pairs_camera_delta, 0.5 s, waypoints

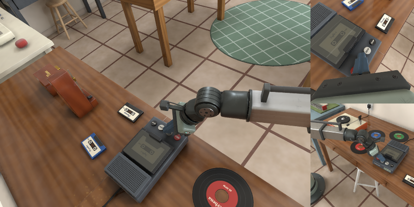R 45 91 748, -45 43 78, -5 -88 46, 0. Camera 698, -19 -62 -76

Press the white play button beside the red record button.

position x=+9 y=-41 z=-32 rotation rx=+0.3 ry=+1.0 rz=+0.8 grip=+40
